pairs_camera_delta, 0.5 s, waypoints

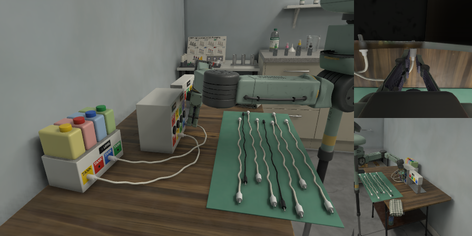R 72 17 1089, -15 90 41, 23 -38 90, 15. Base. Camera 1229, -4 -93 -37

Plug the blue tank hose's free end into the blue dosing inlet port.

position x=-15 y=-2 z=+4 rotation rx=+0.1 ry=-0.1 rz=+0.2 grip=-15 | base forward=+0 left=+0 turn_left=+0.0
